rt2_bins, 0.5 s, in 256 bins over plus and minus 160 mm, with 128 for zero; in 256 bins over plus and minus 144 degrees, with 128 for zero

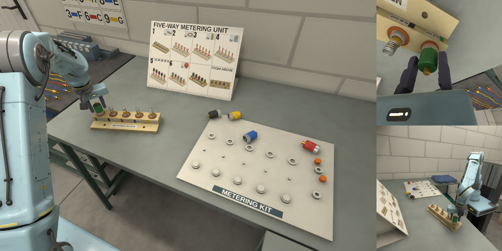R 534 325 75, 1 0 -100, -83 56 -1, 37. Base. Camera 118 -313 599, 63 33 -70, 42 -91 -5

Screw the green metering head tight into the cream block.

0 128 114 128 128 128 181 125 128 128 128
